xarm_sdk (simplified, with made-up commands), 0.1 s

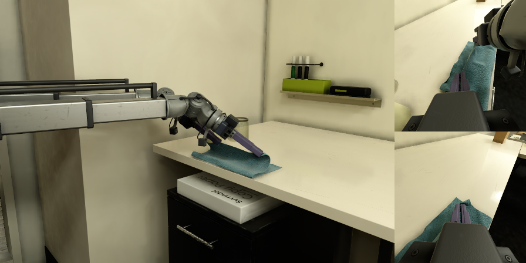R 910 -521 789, 44 -70 -56, -84 -54 0, 2. L 909 -345 790, 35 -75 -56, -91 -42 0, 2. Camera 149 -1140 1068, 63 74 -22, 76 -65 0
right.set_servo_cartesian([909.8, -521.2, 789.4, 179.9, -55.8, -57.5])
right.set_gripper_position(23)
left.set_servo_cartesian([908.9, -344.9, 790.4, 179.8, -56.1, -65.2])
left.set_gripper_position(20)

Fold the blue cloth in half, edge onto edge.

right.set_servo_cartesian([917.1, -521.9, 774.3, 180.0, -51.3, -58.7])
right.set_gripper_position(52)
left.set_servo_cartesian([916.2, -344.7, 775.4, 179.7, -51.5, -65.0])
left.set_gripper_position(51)
